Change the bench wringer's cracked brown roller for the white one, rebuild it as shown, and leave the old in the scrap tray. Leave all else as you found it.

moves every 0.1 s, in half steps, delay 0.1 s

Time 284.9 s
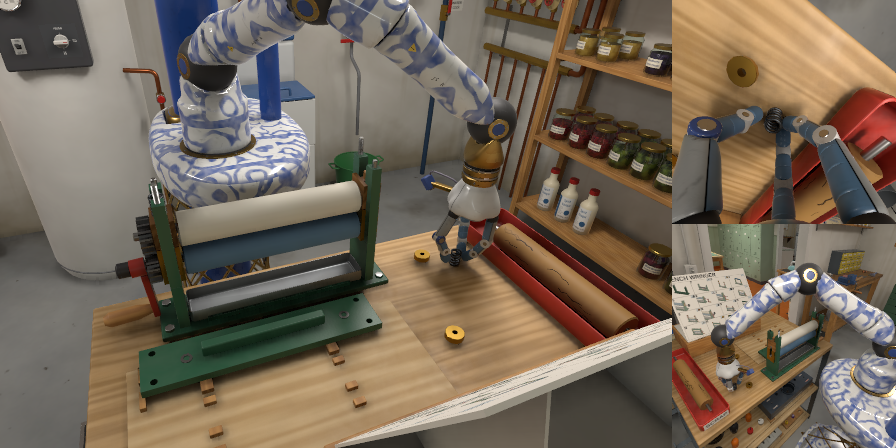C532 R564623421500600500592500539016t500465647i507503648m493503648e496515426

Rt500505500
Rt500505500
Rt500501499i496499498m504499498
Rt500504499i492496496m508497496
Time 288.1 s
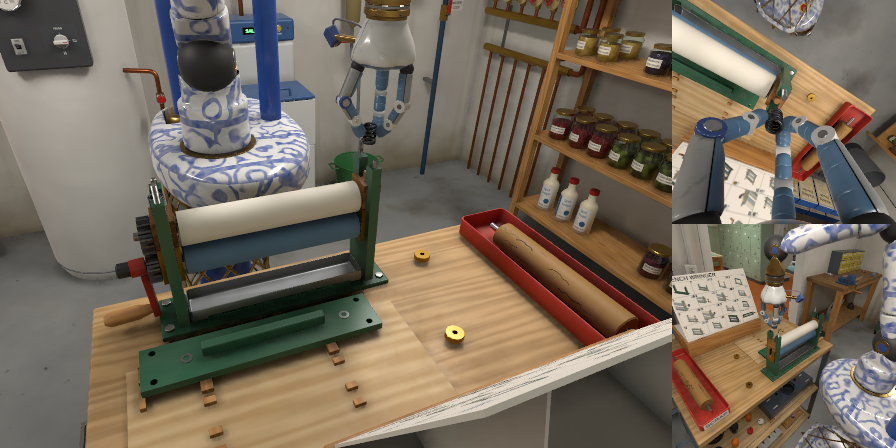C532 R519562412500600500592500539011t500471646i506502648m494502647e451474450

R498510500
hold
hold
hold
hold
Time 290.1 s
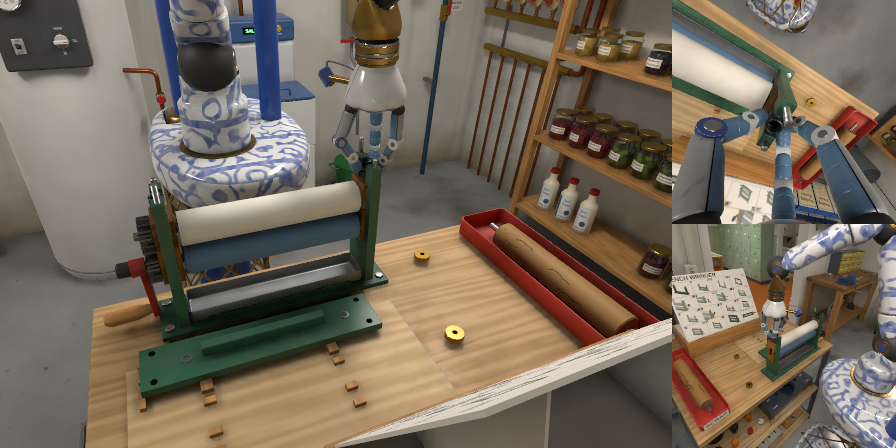C532 R518574412505600503592494539011t500471646i506502648m494502647e450476445

hold
Rt500504499i490495494m510496494
Rt500494500i502502500m498502500
hold
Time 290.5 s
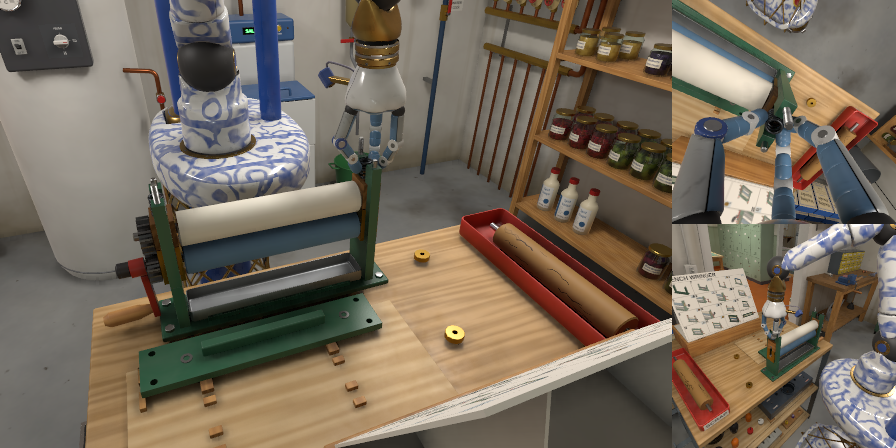C532 R518574412505600503592494539012t500470646i506502648m494502647e450476445

Rt500495500i502503500m498503500
Rt500494500i502502500m498502500
Rt500494501m499501500
Rt500495500i501501499
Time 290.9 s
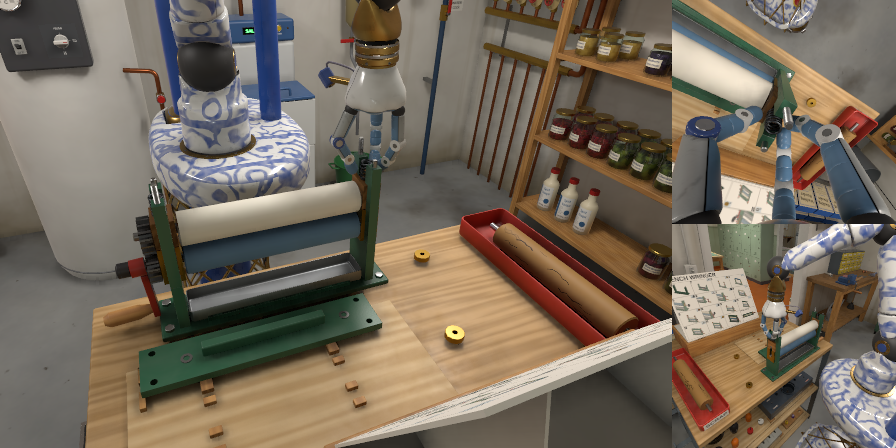C532 R518574412505600503592494539023t500461646i509505648m491505647e450476445

Ri500500499
Rt500499500
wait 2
R500494500
R501484502
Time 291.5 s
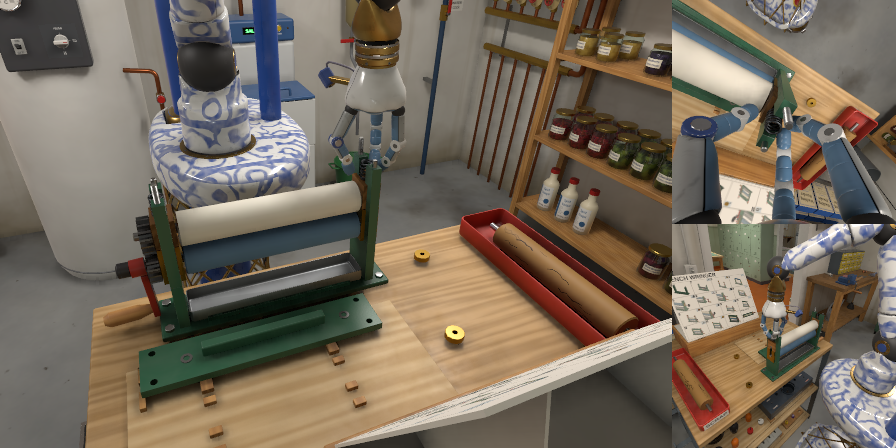C532 R519573412505600503592494539024t500459647i509505647m491505647e450476445

R501466502
R499448498502504500500
R487436485501522502500
R473436467501542502500
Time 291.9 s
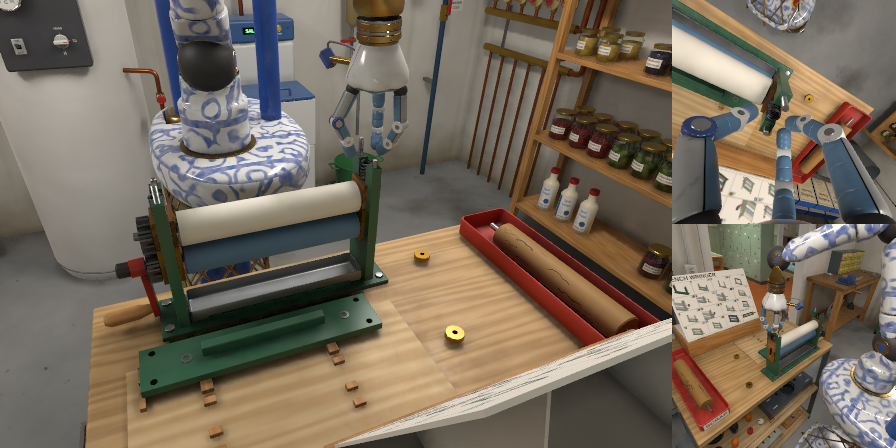C532 R518565412505600504593494536024t500459647i509505647m491505647e450474448

R454460443501552502500
R438486425501554504500
R430500415501552504500e482508471
R430500415501550504500
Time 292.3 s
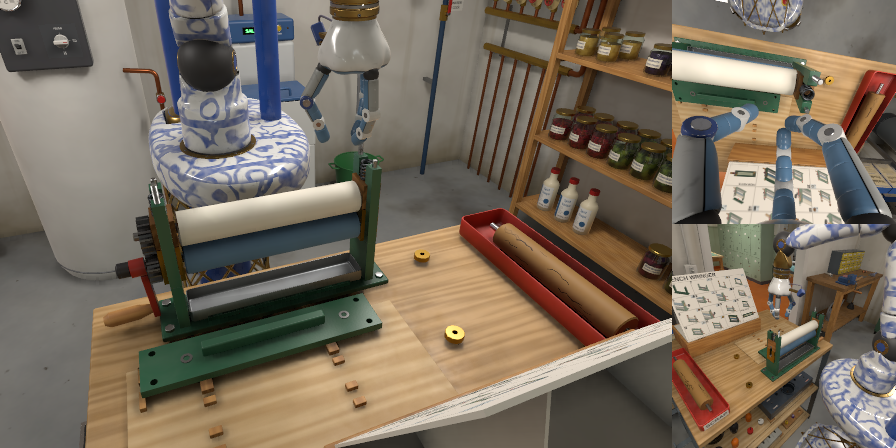C532 R508558398504600503600496498024t500459647i509505647m491505647e447473450

R430500417501552504500
R434500418499552504500
R434502418497552503500
R434508418497554503500
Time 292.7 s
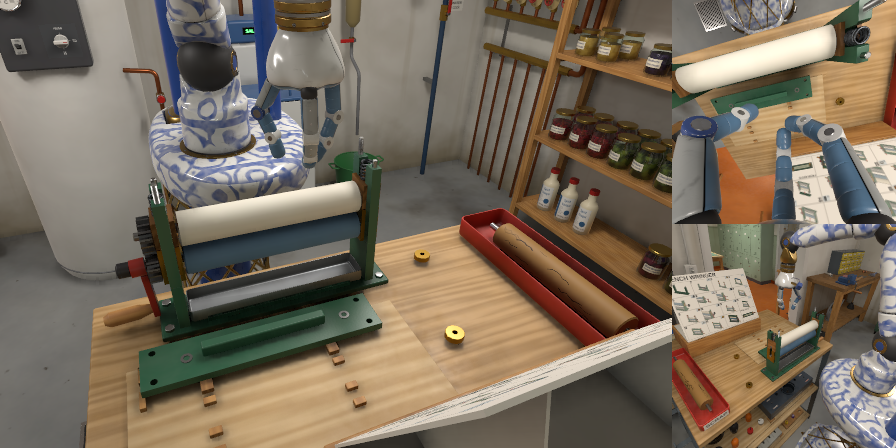C532 R491558377502600502590499455024t500459647i509505647m491505647e443477441

R440530427499558504500
R451558440499564504500
R472584464497562503500
R489600487495554503500
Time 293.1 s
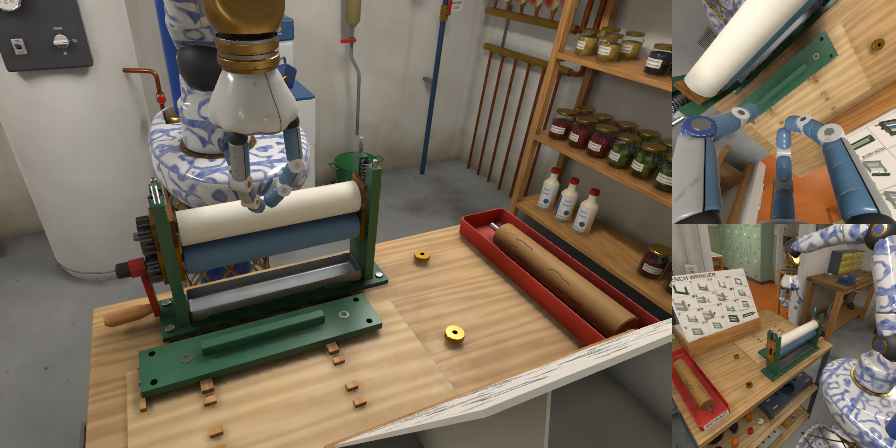C532 R481570364501600502560501420024t500459647i509505647m491505647e443482432

R497606497496544501500
R500606500498532501500
R501602502498516501500
R503592503498504500500
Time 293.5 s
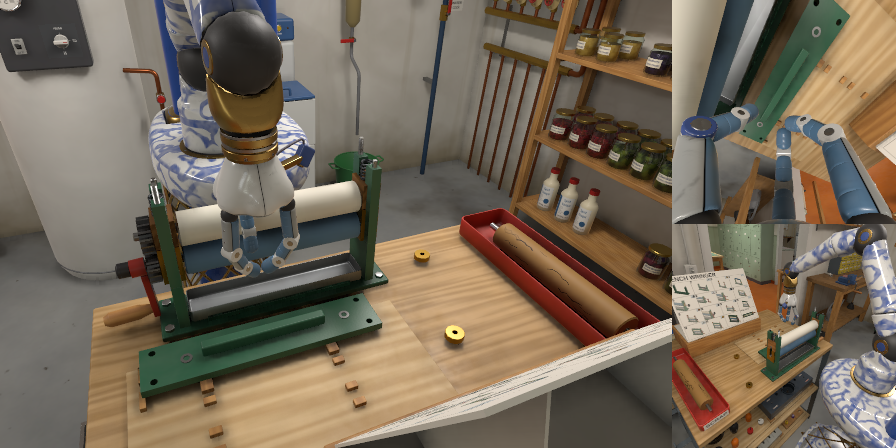C532 R480593364499600501539501408024t500459647i509505647m491505647e446487424

R501562502
R500534502
hold
R501502502
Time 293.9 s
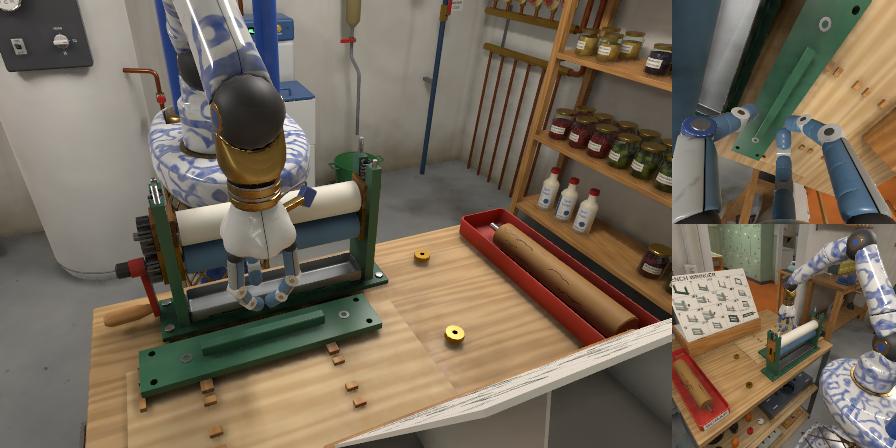C532 R480602364500600500539500408024t500459647i509505647m491505647e447491421

hold
R500500500
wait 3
R500510500
R500524498498500500500
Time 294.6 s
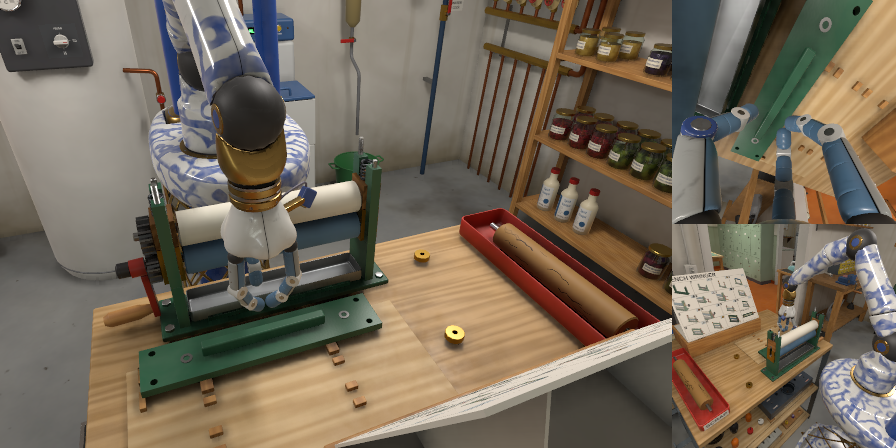C532 R480603364500600500539500408024t500459647i509505647m491505647e447491420

R503546497494500499500
R502560499495500497500
R500562498497500497500e502526474
R499554498496500499500e502526476
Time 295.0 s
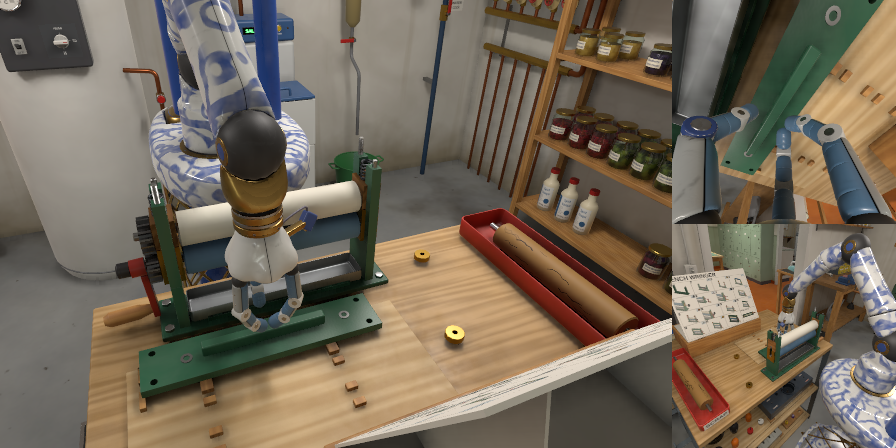C532 R481614363501600497539497408024t500459647i509505647m491505647e448496416

R500534502
R499514506
hold
hold
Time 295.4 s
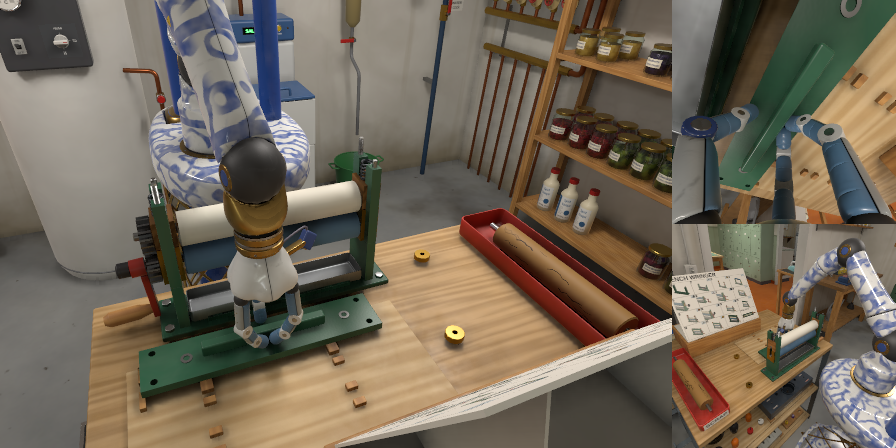C532 R481619364502600496539496408024t500459647i509505647m491505647e449498414

R500500500
hold
Rt500503500i497499500m503498499
Rt500505500i496498500m505497499
Ri495497500
Rt500505500m500500499
Rt500505500m500500499
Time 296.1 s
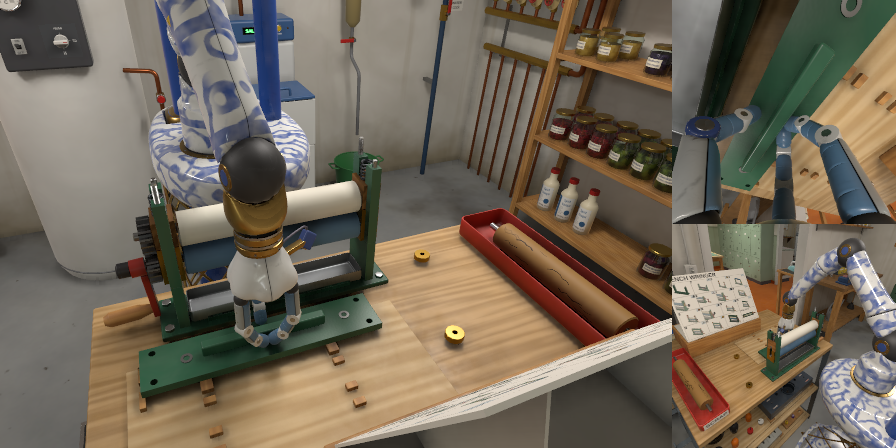C532 R481619364502600496539496408018t500464647i507504648m493504647e449498414

Rt500505500
Rt500505500
Rt500505500
Rt500505500
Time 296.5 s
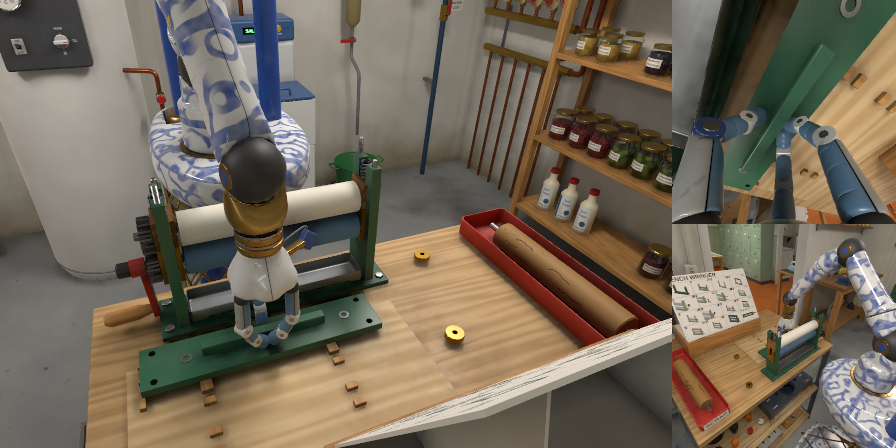C532 R481619364502600496539495408014t500470647i506504648m492504647e449498414

Rt500505500
Rt500505500
Rt500501500i496498498m502499499
Rt500514494i479488485m519489487
Rt500528484i465479466m533481469
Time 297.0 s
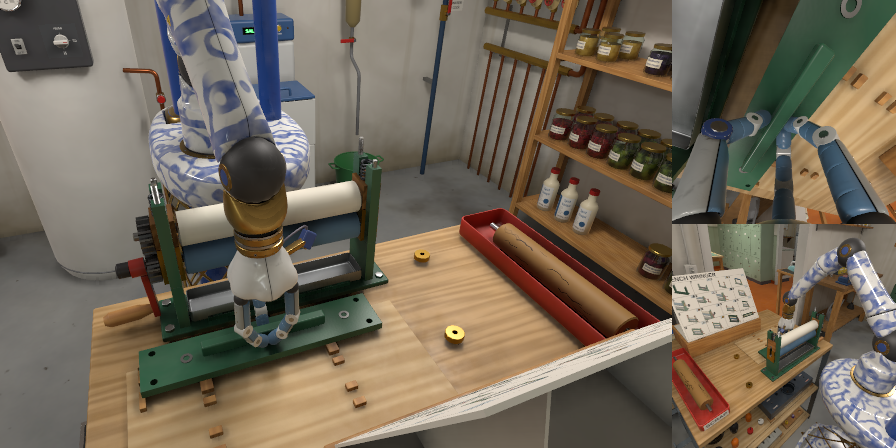C532 R481619364502600496539496408009t500475647i505503647m493503647e449498414

Rt500536476i459476450m540477454
Rt500535477i460477451
Ri460477452m539479456
Rt500534478
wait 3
R500492500
R500482500
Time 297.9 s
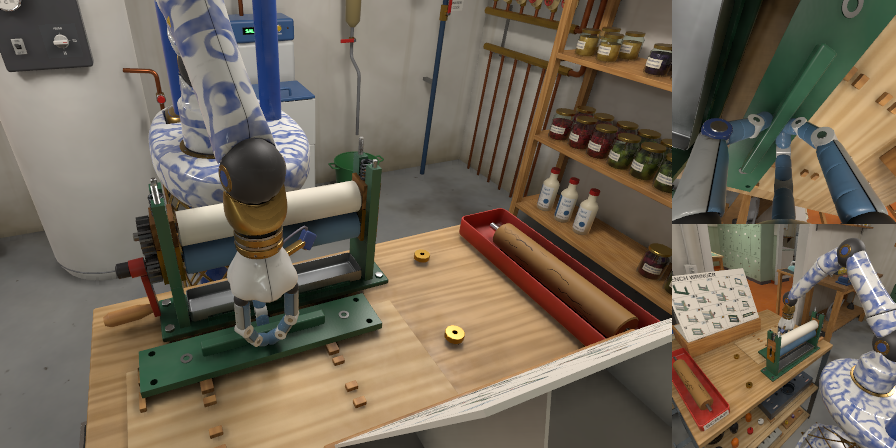C532 R481619364502600496539495408006t500477645i503503646m494503646e449498414

R500460500m539478456
R500438502
R500416502
R500406500
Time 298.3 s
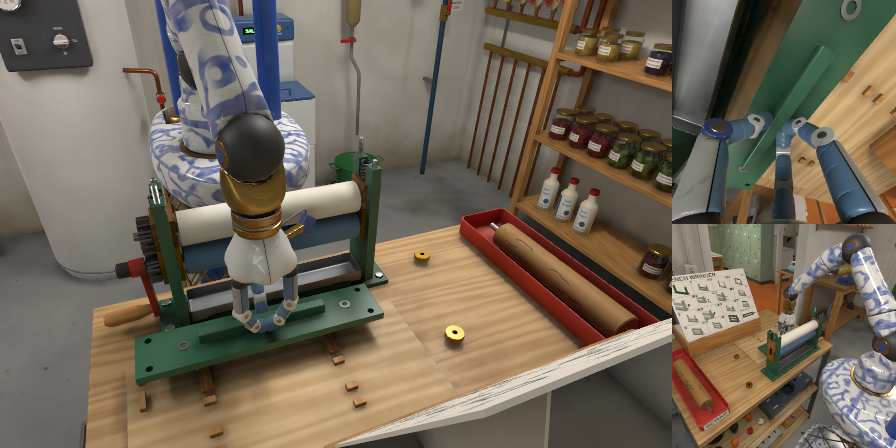C532 R481610364502600496539495408006t500477645i503503646m494503646e448494417

R502398500
R500406500
R500418502t500520487i461482455m539484458
R500420500502502500500
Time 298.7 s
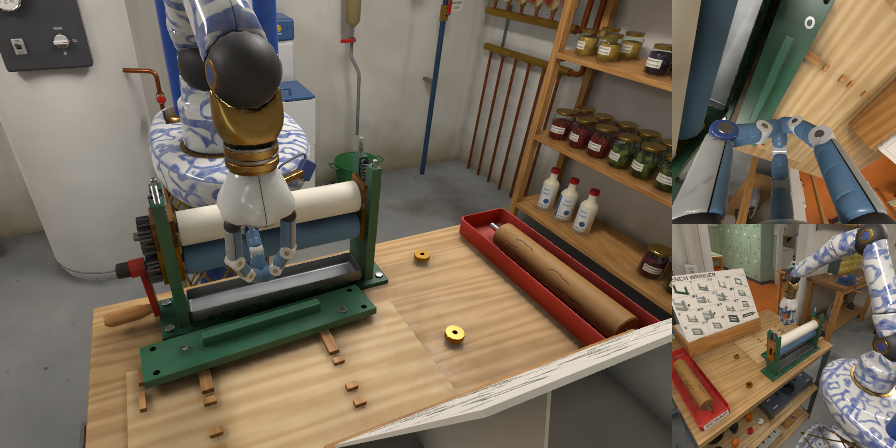C532 R481588364502600495539495408000t500490639i503497645m494497644e445484428

R500414500t500491507i500505501m502505502
R502410500
R503410503t500494506m503505502
R510414511t500500502
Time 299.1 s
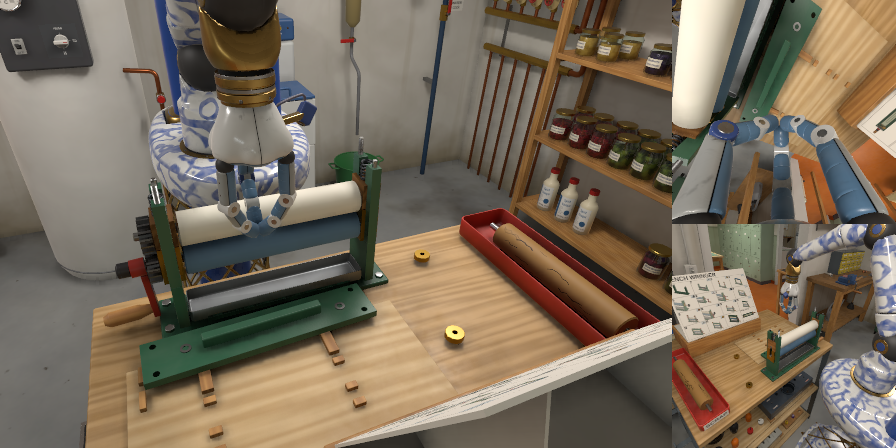C532 R481571364502600495538495408004t500483645i506501647m494501647e444481434

R521434524t500504500
R518470521t500505500i497500499
R506494508t500505500
Rt500504500
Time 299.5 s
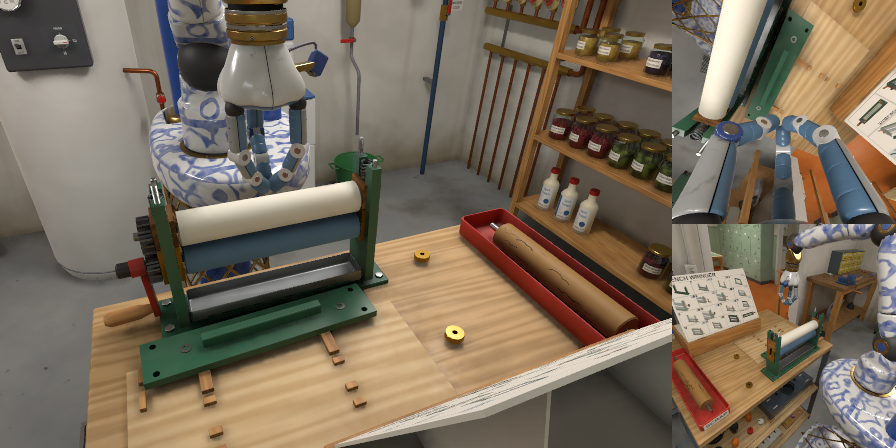C532 R484559368501600495538495408002t500486646i507503648m494502648e445477440

R500500500t500495501i502502499m498502499
Rt500482500
Rt500482500i501502499m498502499
Rt500479500
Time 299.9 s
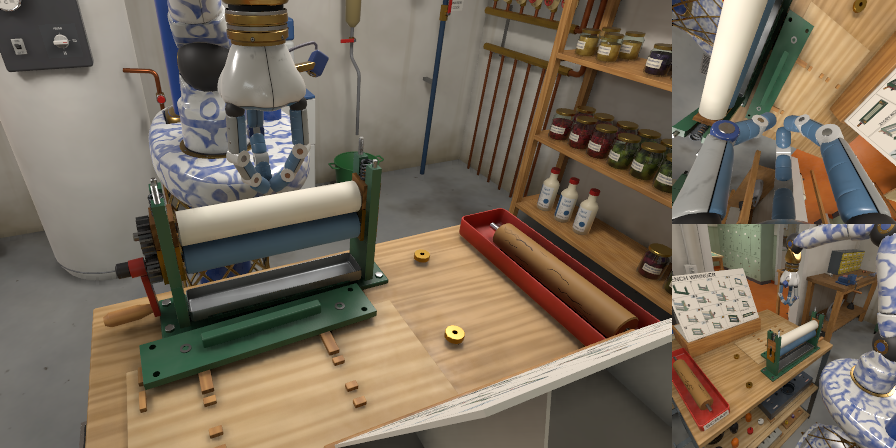C532 R484560368501600496538496408013t500474647i508504647m492504647e445477440

Rt500485500
hold
hold
hold
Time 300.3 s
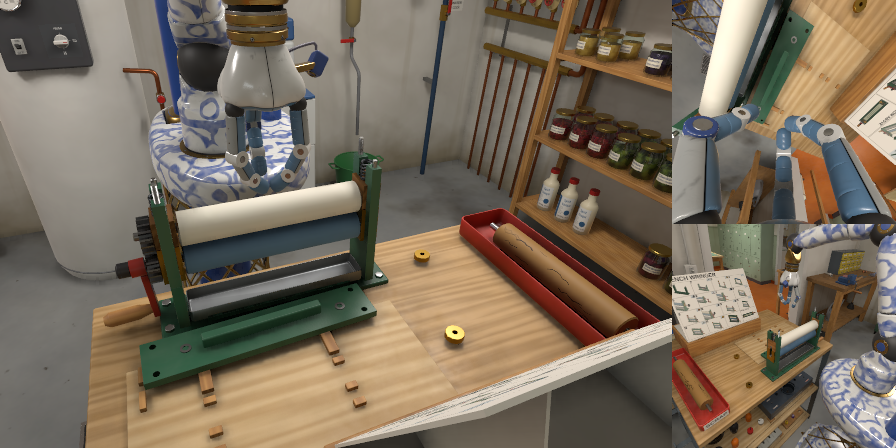C532 R484560368501600496538496408024t500459647i508505647m492505647e445477440

hold
hold
Rt500509500
hold
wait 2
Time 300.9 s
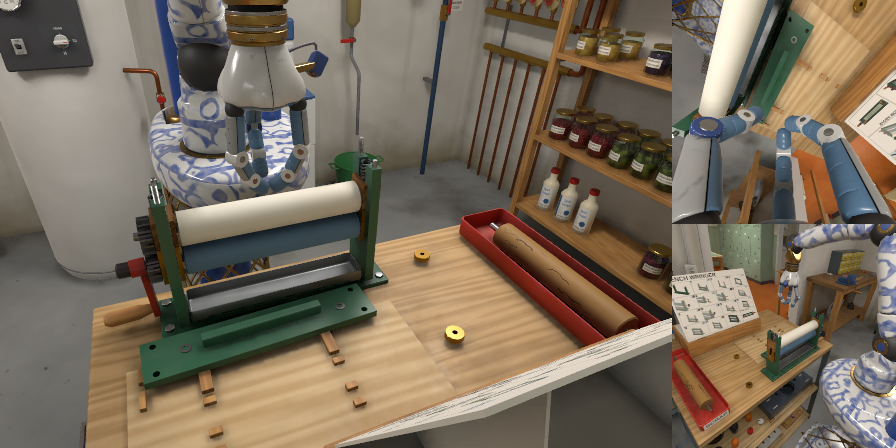C532 R484560368501600496538496408019t500467647i508505647m492505647e445477440

hold
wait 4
R498512500
R498528500
R497550497500498500500
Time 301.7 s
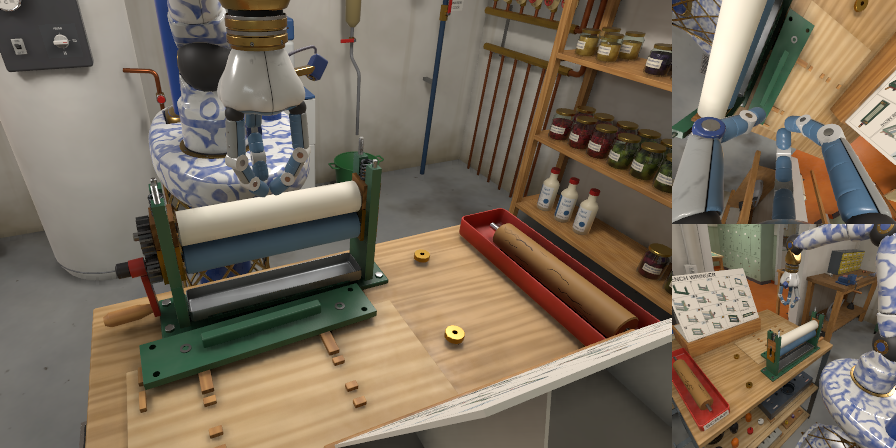C532 R484562368501600496538496408018t500468647i508505647m492505647e445478440

R495570497
R493582496500498500500
R495586497498496500500
R495586497
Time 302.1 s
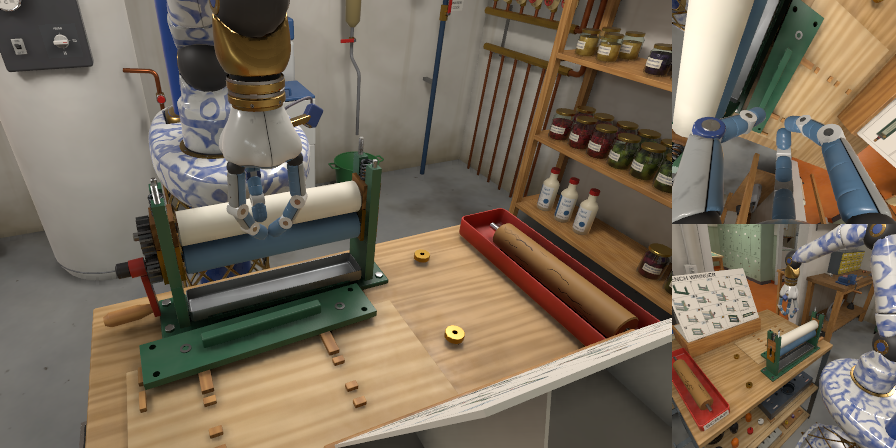C532 R482580367501600496540496409018t500468647i508505647m492505647e446481433

R495586497500498500500
R493584496500496500500
R495578497
R495556497
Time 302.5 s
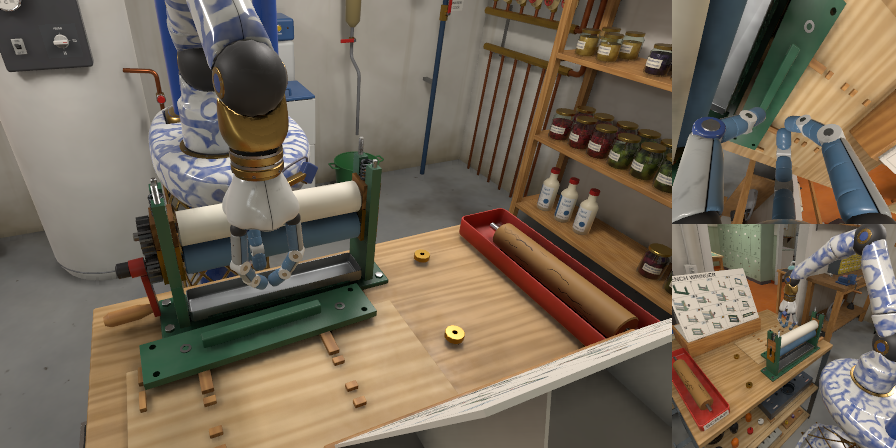C532 R481598366501600496542496409018t500468647i508505647m492505647e447487425

R498534500
R500516502
R500504500
hold
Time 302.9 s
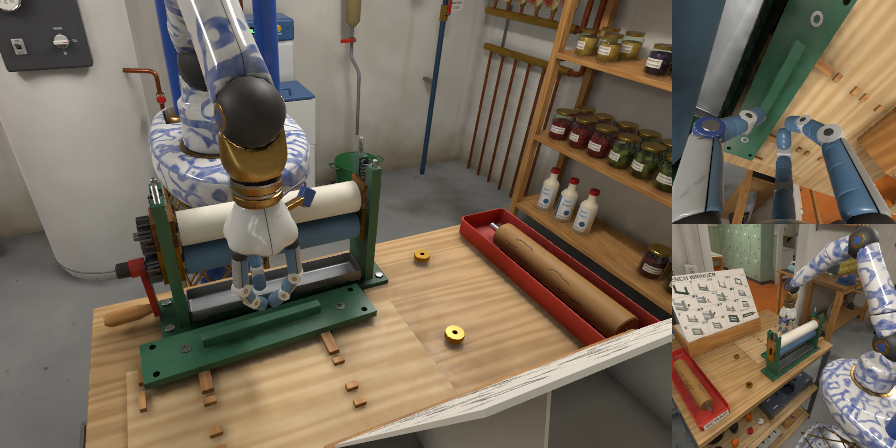C532 R481603366501600496542496409018t500468647i508505647m492505647e447489423

hold
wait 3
R497510503
R497522505500498500500
R496542509
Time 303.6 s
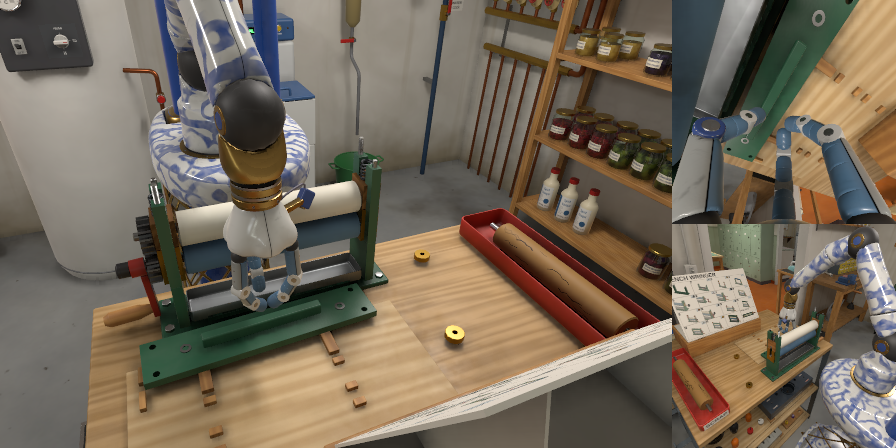C532 R481605366501600496542496409018t500468647i508505647m492505647e447489422

R495558513
R496558509
R497550503
R497532503
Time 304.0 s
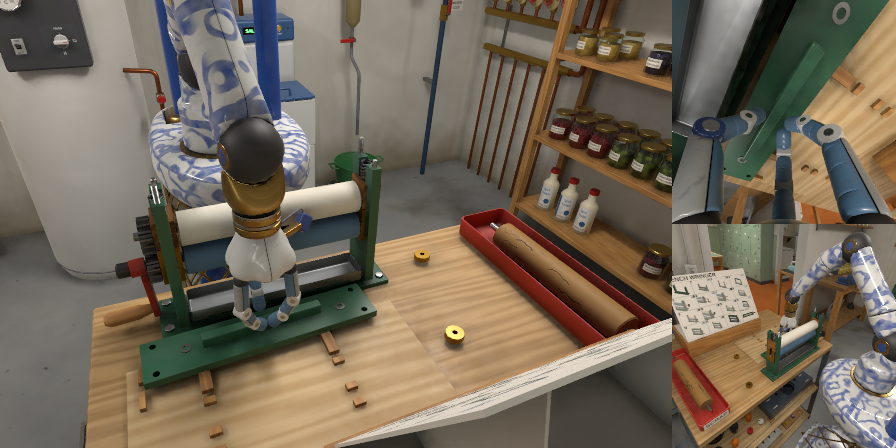C532 R480616368501600496543496410018t500468647i508505647m492505647e449493418

R499514506
R499504504
hold
hold
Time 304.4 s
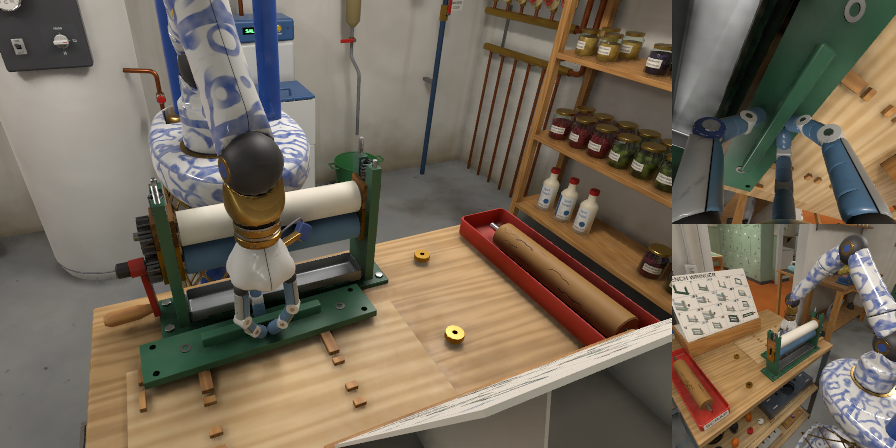C532 R480619369502600496543496410018t500468647i508505647m492505647e450495416

Rt500501500i499500500m501500500
Rt500505500i496497500m505498500
hold
Rt500505500i496497500m504497500
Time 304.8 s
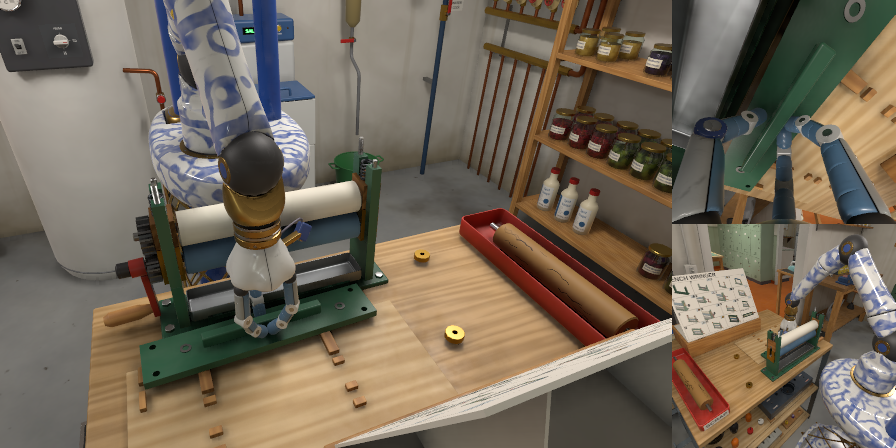C532 R480619368502600496543496410014t500471647i507504647m493504647e450495416

Rt500505500m502499499
Rt500505500
Rt500508497i488493492m512493492
Rt500521489i471483475m529483476
Rt500533479i461477456m540477457
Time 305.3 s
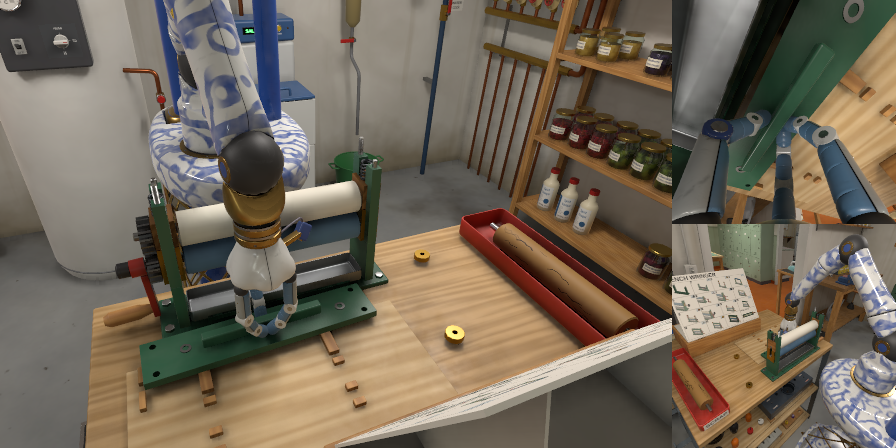C532 R480619368502600496543496410009t500475647i506503647m494503647e450495416

Rt500535477i459477451m541477451
Ri459477452m541477452
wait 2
R500496500
R500494500
R500486500
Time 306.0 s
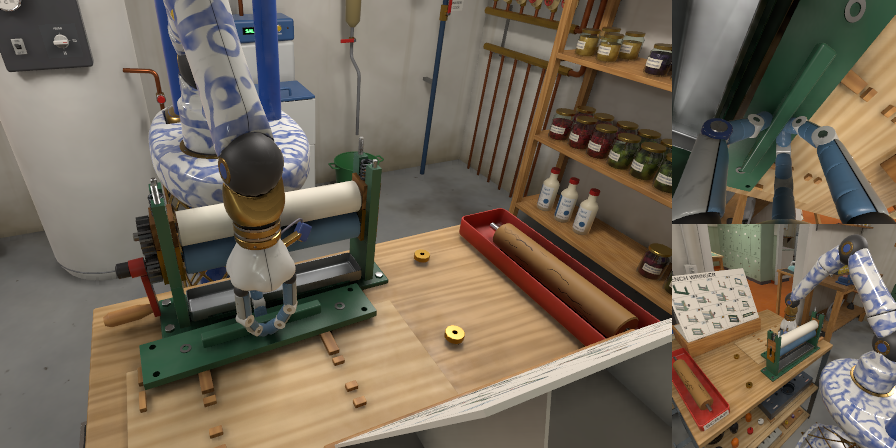C532 R480619368502600496543496410006t500477645i505502646m495502646e450495416

R500478498
R503472495
R504466491
R504472493
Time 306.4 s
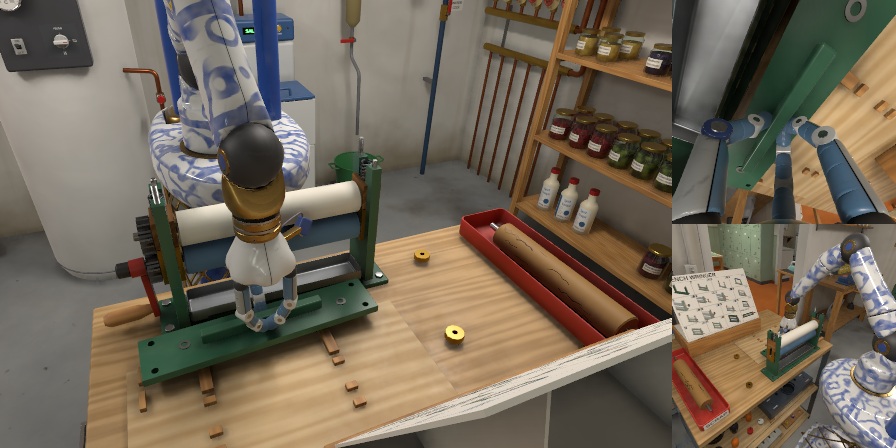C532 R480615367502600496543495410006t500477645i505502647m495502646e449493418

R501482496
hold
R500492500
hold
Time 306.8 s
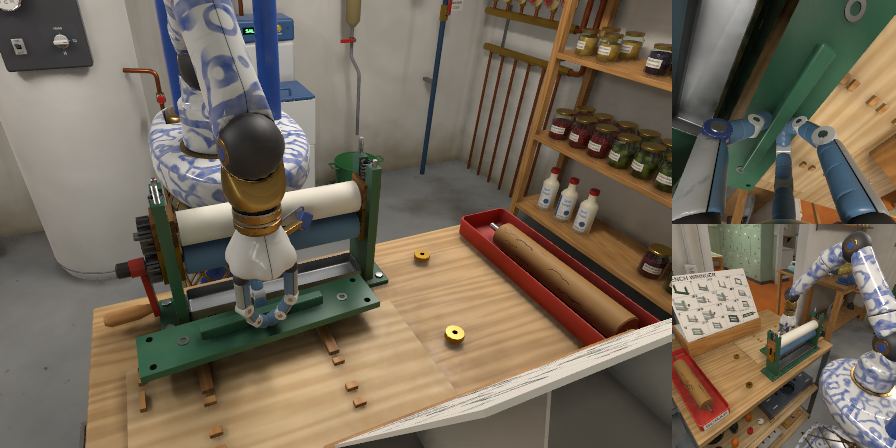C532 R480613367502600496543496410006t500477645i505502647m495502646e449493419

hold
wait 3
R500488502
R500480502
R500462500
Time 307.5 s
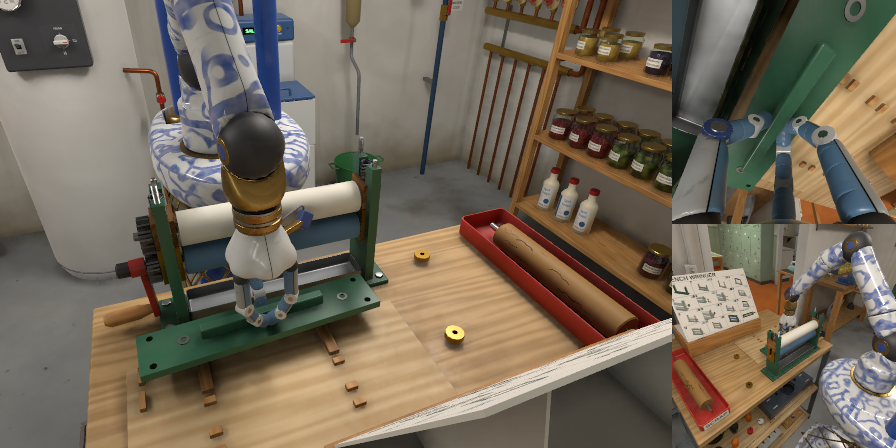C532 R480613367502600496543495410006t500477645i505502647m495502646e449492419

R500444500e483480520
R500428502e481474528
R498420501e487470534
R500418502e493472535
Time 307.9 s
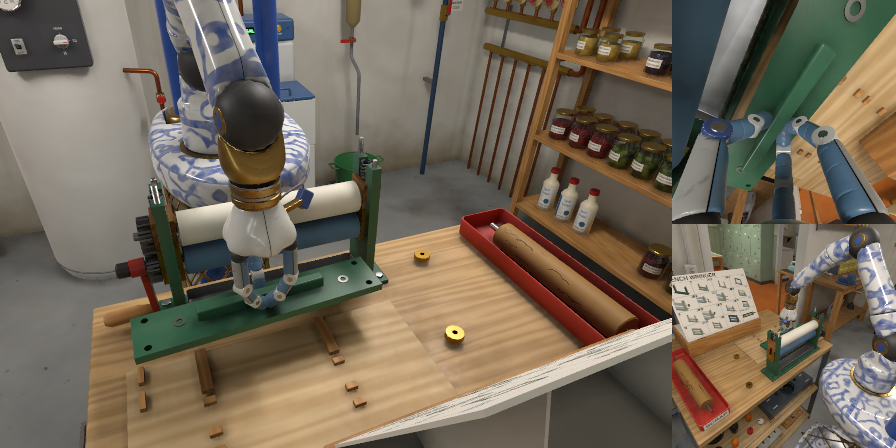C532 R480600367502600495543495410006t500477645i505502647m495502646e445486426

R502418500
R500416500
R500416502
R500418500
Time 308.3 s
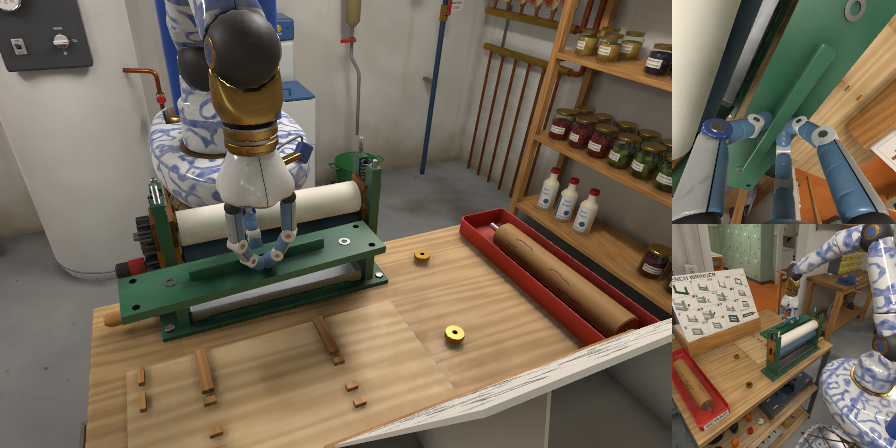C532 R480583367502600495543495410006t500477645i505502647m495502646e444481433

R500420500
R501418502
R505418505
R522428520500504500500
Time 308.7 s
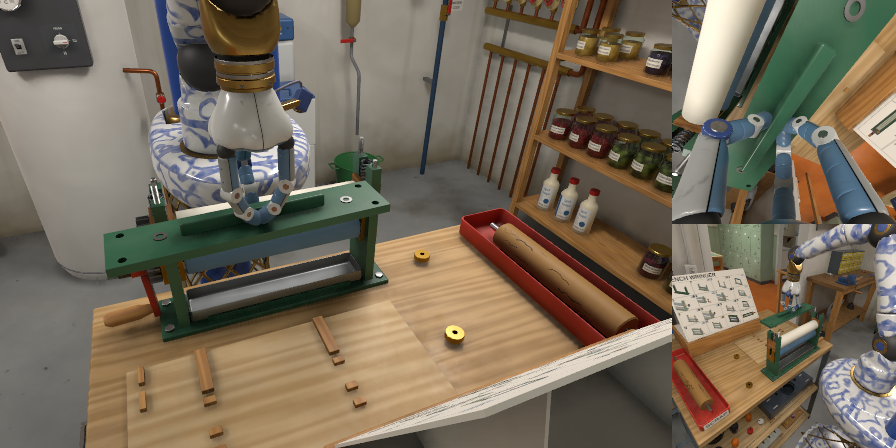C532 R480568367502600496543495410006t500477645i505502647m495502646e444478438

R541444533500506502500
R543466533500504502500
R533484525500504502500
R515494514
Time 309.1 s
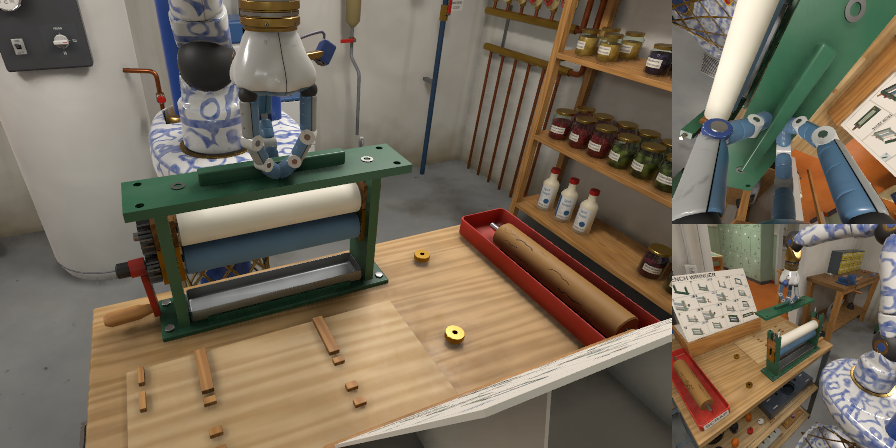C532 R487557372501600495540495409006t500477645i505502647m495502646e446476444

hold
hold
hold
hold
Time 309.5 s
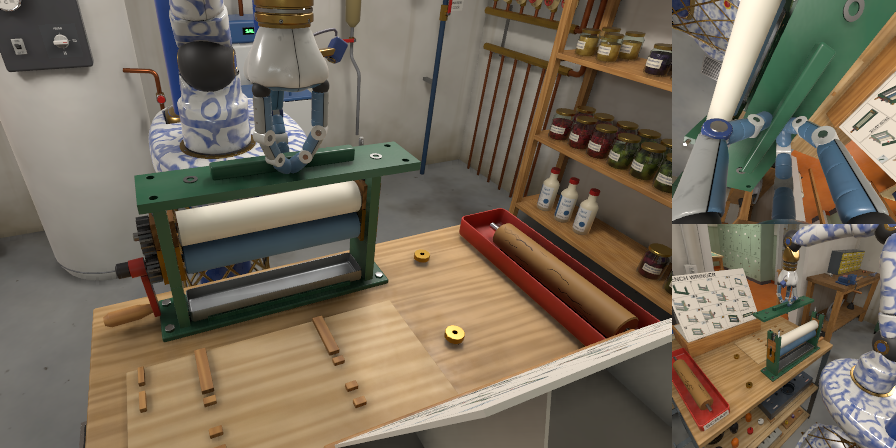C532 R489557374500600495539495408006t500477645i505502647m495502646e447475445

hold
hold
R496496509
R491496520
